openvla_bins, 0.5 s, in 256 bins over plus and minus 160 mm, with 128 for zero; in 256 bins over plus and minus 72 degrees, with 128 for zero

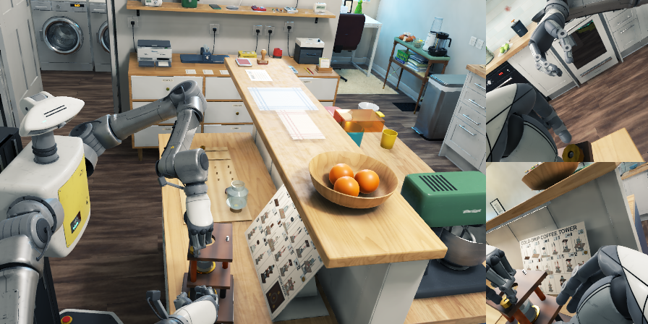R -123 317 1021, -31 -1 95, 95 -9 31, 19, tips 16 33 134, 25 69 135, 6 68 135, -11 69 131. L -135 236 1182, -10 85 51, -34 -51 79, 17, tips 15 -28 134, 16 -74 135, 7 -47 73, -11 -44 66. Base. Camera 1888, 8 -86 -50

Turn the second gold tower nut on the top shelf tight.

128 128 128 128 128 128 47 128 128 128 128 128 128 128 128 128 128 128 128 128 128 128 136 42 77 42 128 128 128 128 128 128 128 128 130 128 128 130 128 128 128
